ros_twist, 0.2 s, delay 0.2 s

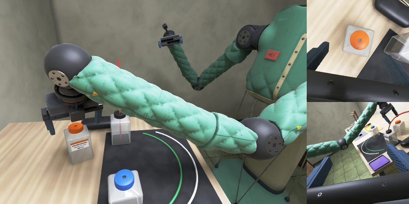R 535 -377 321, 41 91 -10, 87 -42 -24, 110. L 1034 45 145, 9 -42 -91, -98 -20 0, 110. Camera 982 494 420, -34 -83 -43, -93 36 5

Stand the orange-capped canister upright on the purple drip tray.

right_twist: {linear: {x: 0.000, y: 0.000, z: 0.000}, angular: {x: 0.00, y: 0.00, z: 0.00}}
right_gripper: {position: 0.110}
left_twist: {linear: {x: 0.007, y: -0.037, z: -0.070}, angular: {x: 0.00, y: 0.00, z: 0.00}}
left_gripper: {position: 0.110}
